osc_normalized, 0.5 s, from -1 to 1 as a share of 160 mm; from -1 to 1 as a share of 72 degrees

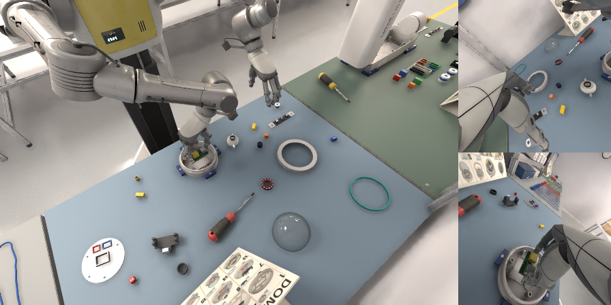R 556 3 75, 1 0 -100, 1 -100 0, 29, tips 13 18 134, 16 78 135, 7 48 67, -11 47 60. L 514 301 144, 0 0 -100, -100 0 0, 104, tips 9 10 133, 25 -112 135, 7 -113 135, -11 -113 131. Base. Camera 1014 -154 705, -50 31 -81, 57 82 -4

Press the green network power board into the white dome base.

[0.013, -0.004, -0.203, 0.001, -0.009, -0.014, 0.74, 0.000, 0.000, 0.000, 0.000, 0.000, 0.000, 0.000, 0.000, 0.000, 0.000, 0.000, 0.000, 0.002, 0.000, -0.001, 0.000, 0.000, 0.000, -1.00, 0.000, 0.000, 0.000, 0.000, 0.000, 0.000, 0.000, 0.000, 0.000, 0.000, 0.000, 0.000, 0.000, 0.000, 0.000]
